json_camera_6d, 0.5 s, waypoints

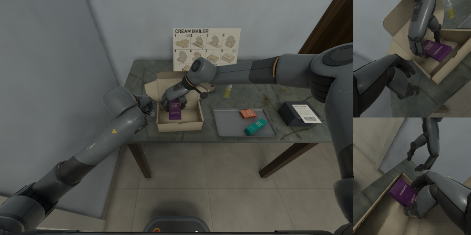R -9 -46 665, 0 55 83, -100 6 -4, 50, tips 16 13 123, 27 81 124, 6 80 125, -15 79 121. L -128 -8 613, -1 59 80, -15 79 -59, 35, tips 17 -21 123, 26 -72 124, 6 -73 125, -15 -73 121. Base. Head 0 50. Camera 1333, 0 -64 -77
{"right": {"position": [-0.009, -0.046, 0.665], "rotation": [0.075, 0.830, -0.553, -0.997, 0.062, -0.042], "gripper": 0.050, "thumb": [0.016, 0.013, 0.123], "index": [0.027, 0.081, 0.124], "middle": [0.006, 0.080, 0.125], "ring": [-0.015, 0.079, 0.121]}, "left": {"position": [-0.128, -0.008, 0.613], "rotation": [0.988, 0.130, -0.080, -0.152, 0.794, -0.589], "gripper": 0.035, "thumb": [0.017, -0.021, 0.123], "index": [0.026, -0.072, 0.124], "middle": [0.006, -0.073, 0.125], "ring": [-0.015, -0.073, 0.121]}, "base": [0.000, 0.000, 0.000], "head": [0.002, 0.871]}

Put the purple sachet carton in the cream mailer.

{"right": {"position": [-0.011, -0.016, 0.704], "rotation": [0.075, 0.830, -0.552, -0.997, 0.062, -0.043], "gripper": 0.035, "thumb": [0.016, 0.028, 0.121], "index": [0.027, 0.075, 0.125], "middle": [0.006, 0.073, 0.124], "ring": [-0.015, 0.076, 0.120]}, "left": {"position": [-0.128, -0.008, 0.613], "rotation": [0.988, 0.129, -0.081, -0.152, 0.793, -0.589], "gripper": 0.035, "thumb": [0.017, -0.021, 0.123], "index": [0.026, -0.072, 0.125], "middle": [0.006, -0.072, 0.124], "ring": [-0.015, -0.073, 0.121]}, "base": [0.000, 0.000, 0.000], "head": [0.002, 0.869]}
